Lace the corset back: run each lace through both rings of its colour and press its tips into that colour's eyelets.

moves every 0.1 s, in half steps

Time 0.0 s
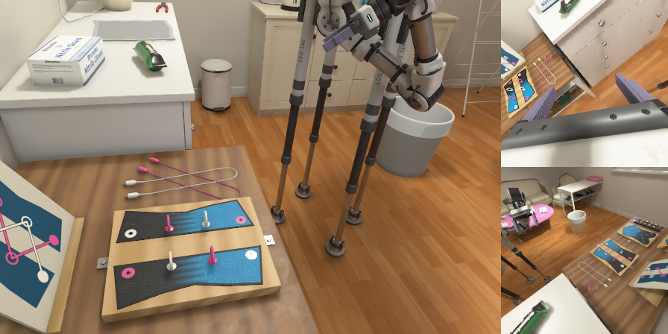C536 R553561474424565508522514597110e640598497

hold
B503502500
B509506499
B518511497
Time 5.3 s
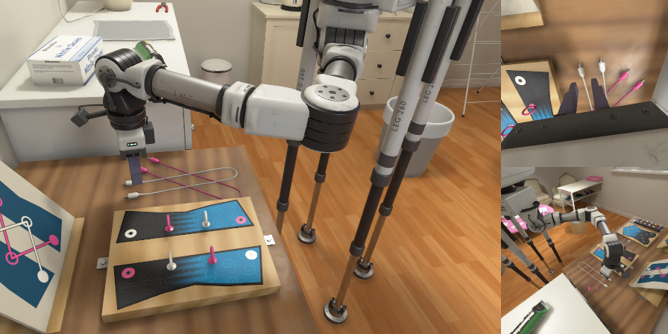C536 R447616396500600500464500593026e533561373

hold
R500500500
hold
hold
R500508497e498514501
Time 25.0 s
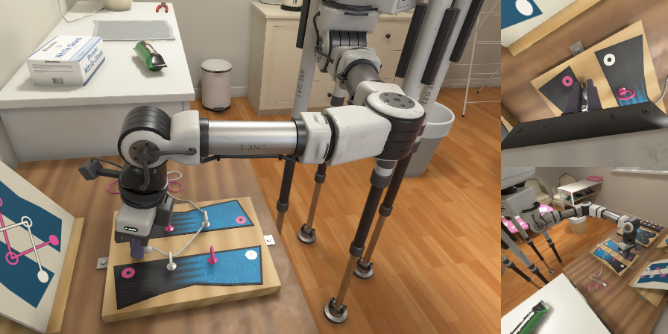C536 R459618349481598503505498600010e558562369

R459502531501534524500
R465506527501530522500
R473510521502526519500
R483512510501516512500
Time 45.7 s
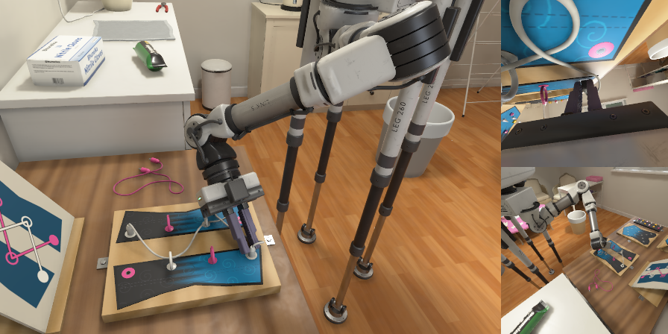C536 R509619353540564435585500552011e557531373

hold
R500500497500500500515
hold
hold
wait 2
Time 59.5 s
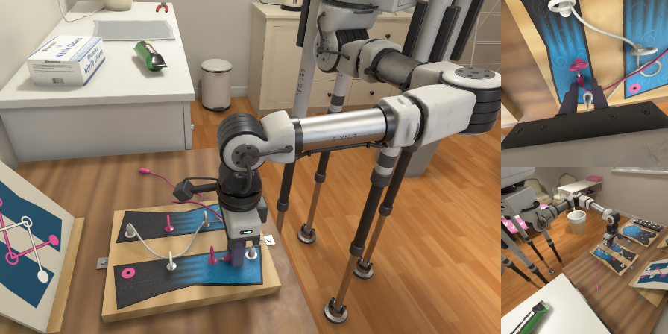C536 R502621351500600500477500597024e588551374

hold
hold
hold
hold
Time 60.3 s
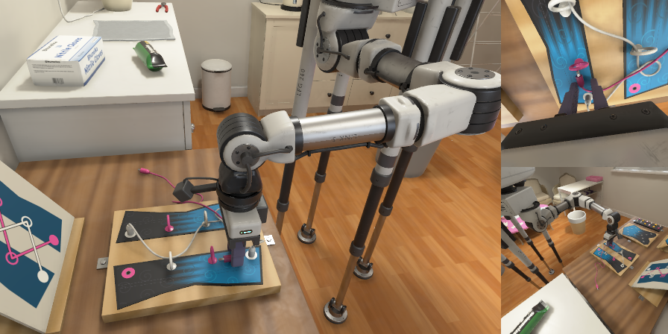C536 R502621351500600500477500597024e588551374

hold
R500500497
R502500496
hold
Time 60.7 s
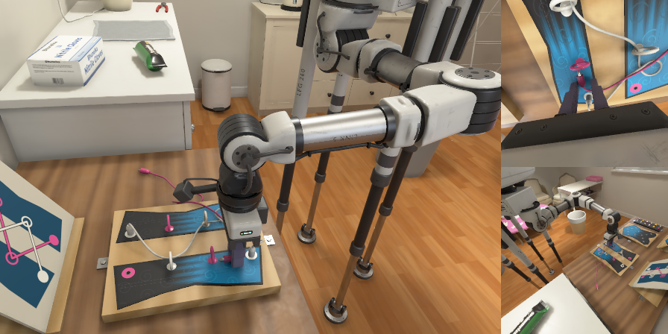C536 R502621350500600500477500597024e588551374

hold
hold
R500500500500500500476
hold
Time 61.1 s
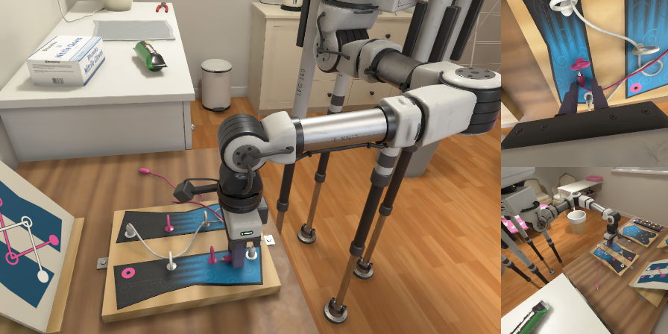C536 R502621350500600500477500597024e588551374

hold
hold
hold
hold
R500498500
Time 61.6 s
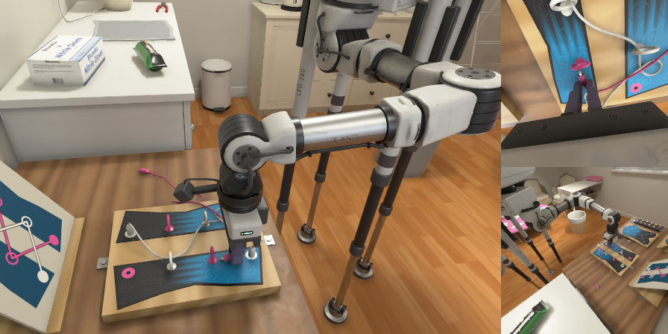C536 R502621350500600500477500597011e588551374

R497494500
R492492499
R482492499e486504495
R475494497
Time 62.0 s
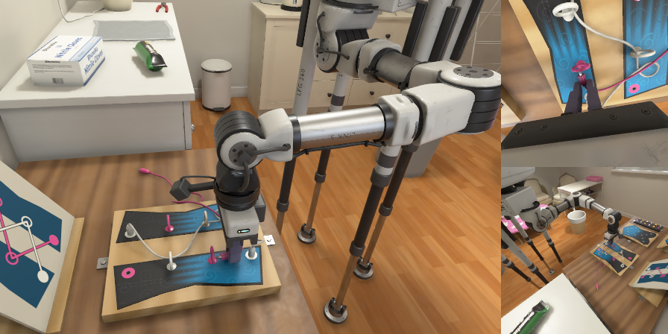C536 R500620350500600500477500597011e586551373

R473498498
R478500497
R485502496
R490500497
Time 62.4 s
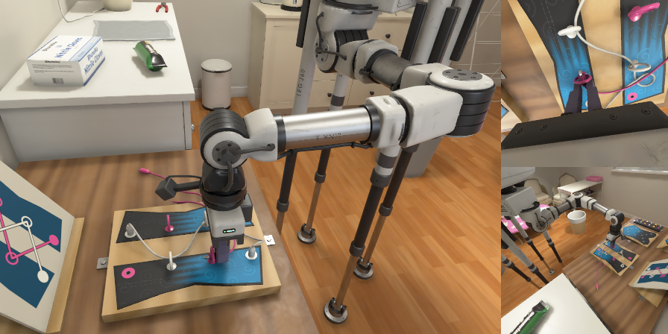C536 R495620349500600500477500597011e582552372

hold
R500500500
hold
hold
R500500500500500500530
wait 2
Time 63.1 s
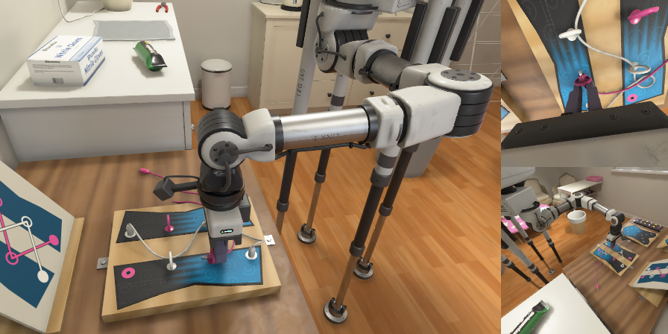C536 R495620349500600500477500597011e581552372

hold
hold
hold
hold
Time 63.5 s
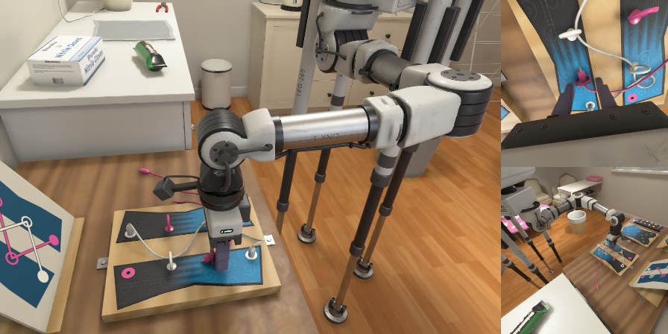C536 R495620349500600500477500597041e581552372

hold
R496500498
R490502497
R482504496
R474506495
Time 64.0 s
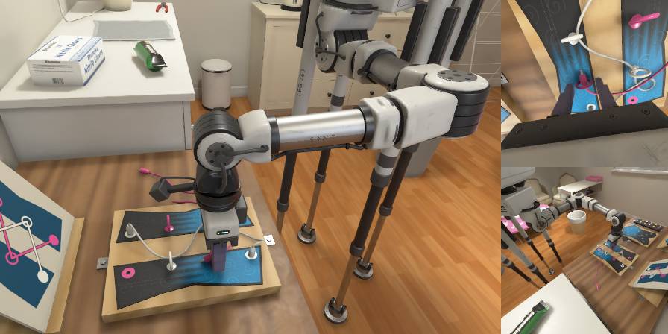C536 R493620349500600500477500597041e579552372

R474506495
R481504495
R489502498
R496502498
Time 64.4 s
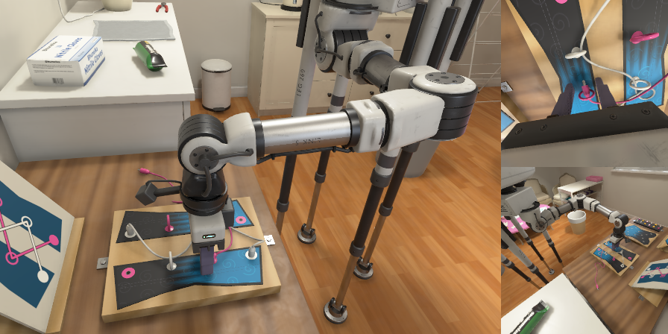C536 R489621348500600500477500597041e575553371

hold
R500500500
hold
hold
R500500500500500500460
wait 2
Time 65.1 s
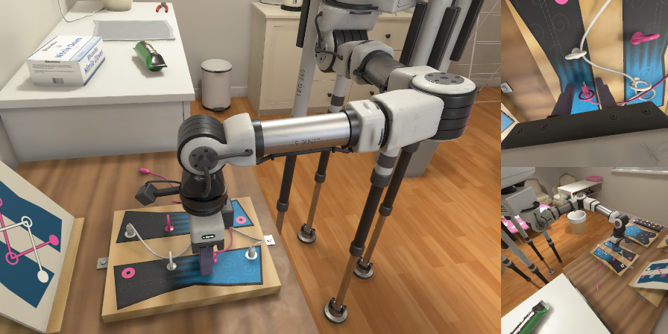C536 R489621347500600500477500597040e575553371

hold
hold
hold
R498500501
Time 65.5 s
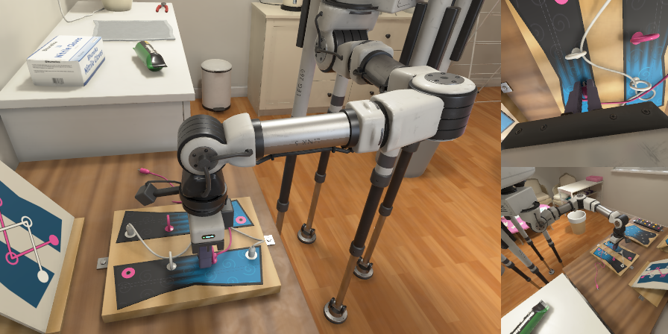C536 R489621347500600500477500597011e575553371

R492498499
R481494502
R471488515
R464484532
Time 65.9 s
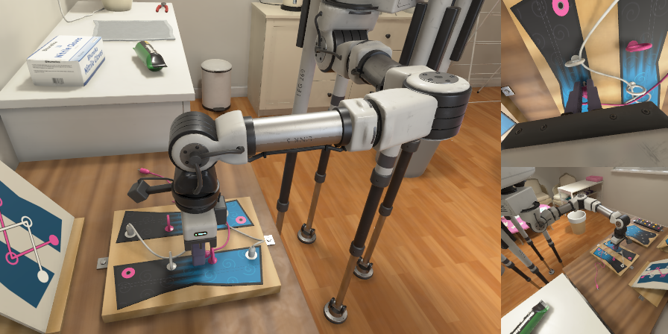C536 R485620349500600500477500597011e572552370

R464486555
R467492573
R471500577
R476506571
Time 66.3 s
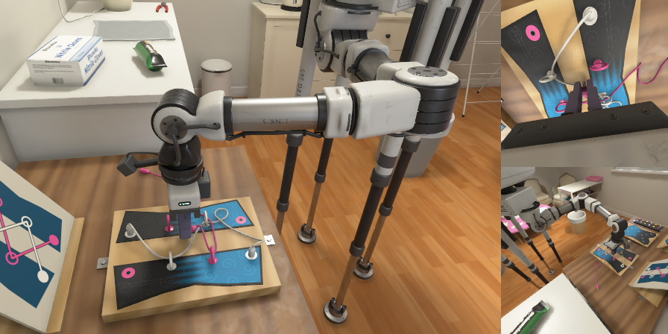C536 R477618362500600499477501597011e567550370

R481512545
R485512516
R489512498
R494508495
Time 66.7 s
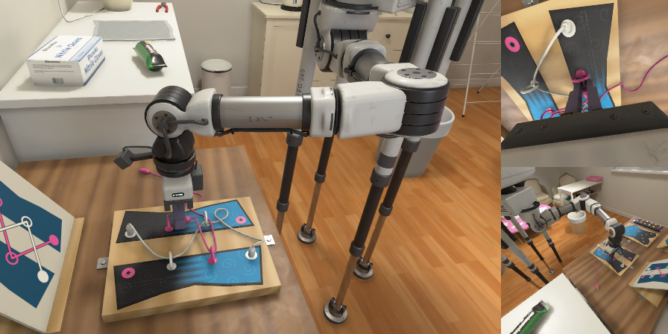C536 R474620368500600500477500597011e563551369

R496504495
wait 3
R500500500500500500513
hold
hold
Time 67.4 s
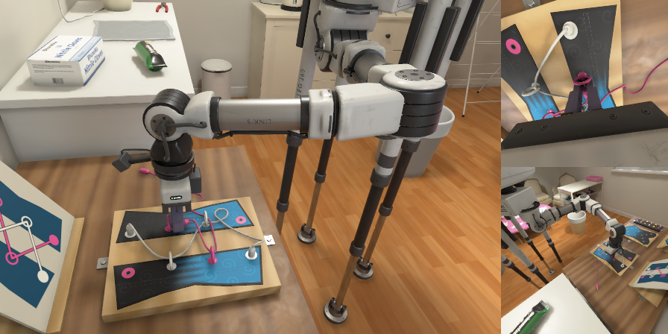C536 R474621367500600500477500597011e563552369

hold
hold
hold
hold
hold
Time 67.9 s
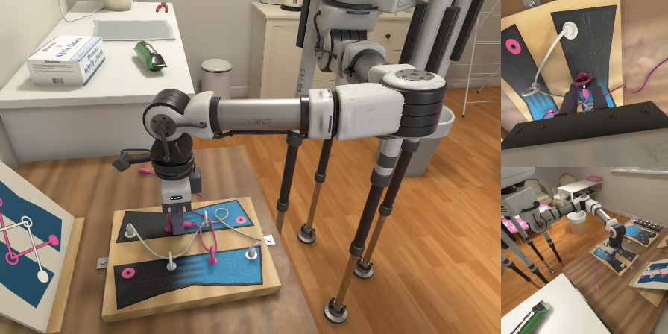C536 R474621367500600500477500597024e563552369

R508498501
R515496504500502500500
R522498503
R525500503500504500500
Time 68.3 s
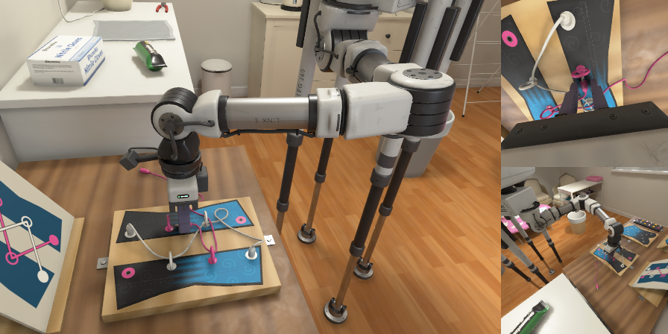C536 R477620368500600500478500598024e566551369

R522504503
R517504502500502500500
hold
hold
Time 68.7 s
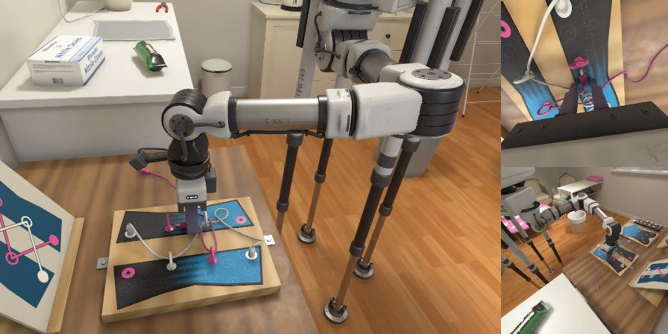C536 R480621368500600500480500598024e569551370

hold
R500502500500500500476
hold
hold
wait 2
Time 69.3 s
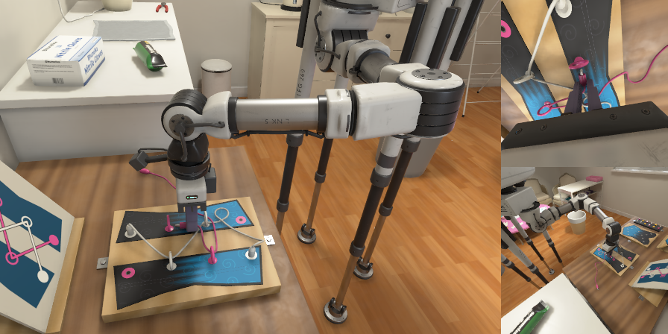C536 R480621368500600499480500598011e569551370

hold
R498498501
R497494500502498499500
R490492497500496500500
R480492497500496500500
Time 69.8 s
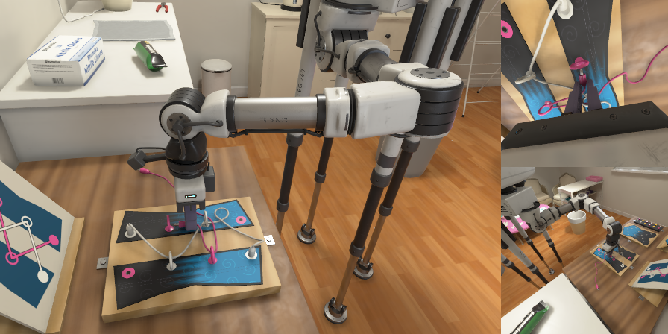C536 R479620368500600500478500598011e568551370

R473494498500496500500
R472498496
R476500495
R485502496
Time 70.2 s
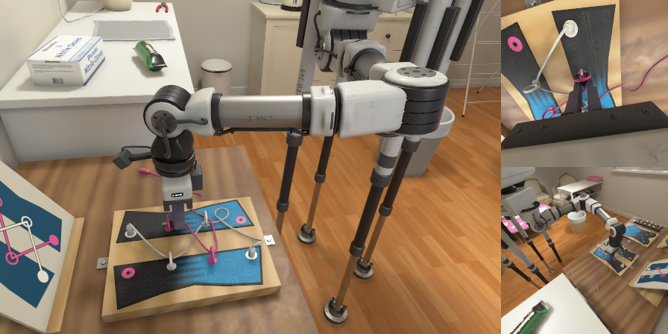C536 R474619367500600500477500597011e563551369

R490502497
hold
R500500500
hold
hold
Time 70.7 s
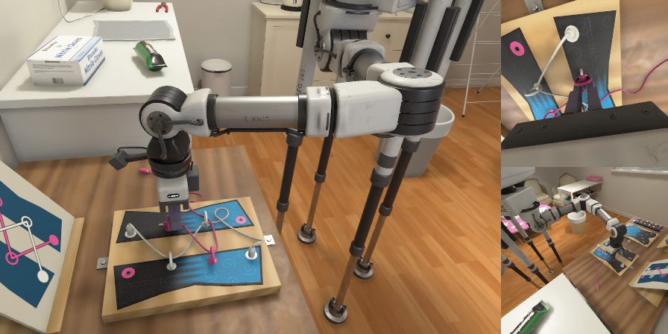C536 R473620367500600500477500597011e562551369

R500500500500500500530
hold
hold
hold
